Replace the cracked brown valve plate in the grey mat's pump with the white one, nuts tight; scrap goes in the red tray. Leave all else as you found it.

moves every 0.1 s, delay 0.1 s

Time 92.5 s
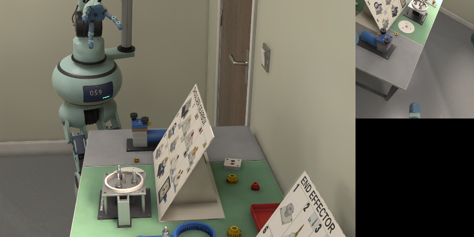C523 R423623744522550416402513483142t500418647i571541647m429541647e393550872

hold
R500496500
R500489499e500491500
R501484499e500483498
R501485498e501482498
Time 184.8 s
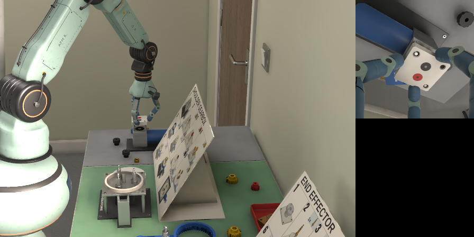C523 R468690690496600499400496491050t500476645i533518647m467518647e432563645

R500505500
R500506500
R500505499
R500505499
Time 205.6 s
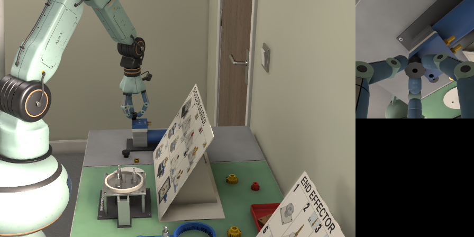C523 R460687695500600500529500404021t500482646i517509646m484510646e427560645

R501501499500555500500t500507497i491497497m507494497
R500501500500534500500t500503499i497499499m503498499
R500500500500513500500t500499500i502501500m500501500
R500500500500503500500t500497500i503502500m498502500
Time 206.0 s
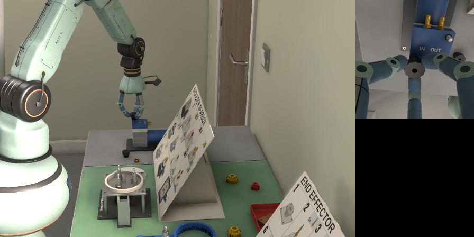C523 R460687695500600500466500406023t500481646i517509646m483510646e427560645

R500501500500497500500i503502500
R500501500500478500500
R500500500500457500500t500499500m499501500
R500499500500448500500t500499500m499501500
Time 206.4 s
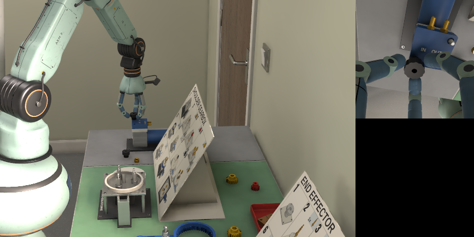C523 R460687695500600500487500401028t500478646i520511646m482511646e427560645

R500499500500447500500t500498500i500501500m498501500
R500500500500447500500
R500500500500446500500i501501500
R500500500500447500500
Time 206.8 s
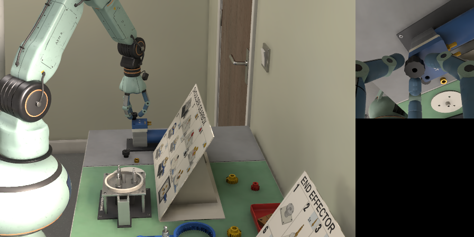C523 R460687695500600500563500423031t500476646i520512646m480512646e427560645

R500500500500447500500m499500500
R500500500500447500500
R500500500500447500500
R500500500500447500500
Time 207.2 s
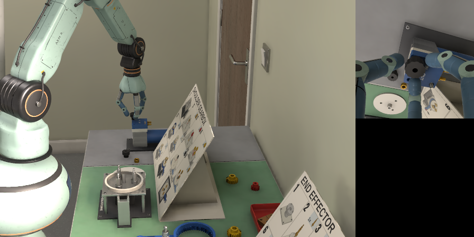C523 R460687695500600500600500492032t500476646i521512646m479512646e427560645

R500500499500447500500
R500500499500447500500
R500500500500446500500
R500500500500446500500
